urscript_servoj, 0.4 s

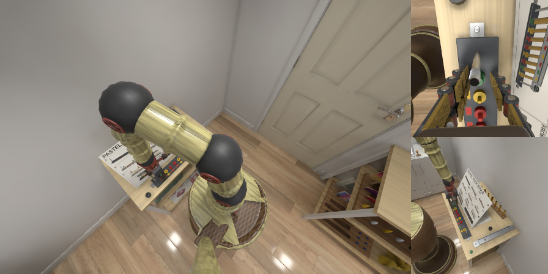R joints -19 14 44 110 0 12 -72, 403 131 835, -1 0 -100, 100 1 -1, 36. Torso joints 280. Base. Camera 21 143 1755, 33 -38 -86, -75 -67 0
servoj([-0.3354, 0.2522, 0.7610, 1.9241, 0.0015, 0.2072, -1.2490])
rq_move(186)
set_torso([0.280])
set_base([0.000, 0.000, 0.0000])

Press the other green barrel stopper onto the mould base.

servoj([-0.2747, 0.1624, 0.7315, 1.9925, -0.0041, 0.2604, -1.2783])
rq_move(180)
set_base([0.000, 0.000, 0.0001])
